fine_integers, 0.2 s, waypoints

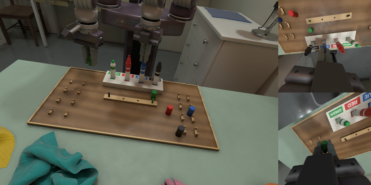R 416 -165 129, -1 -1 -100, 22 98 -1, 21. L 380 43 161, 0 0 -100, -26 -97 0, 6. Base. Camera 941 51 465, -75 -1 -66, -12 99 12
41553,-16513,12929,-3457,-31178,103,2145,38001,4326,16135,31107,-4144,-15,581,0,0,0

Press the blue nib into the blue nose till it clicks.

41489,-16511,13002,-3458,-31191,101,27,37921,4295,16935,31103,-4142,7,0,-9,18,2
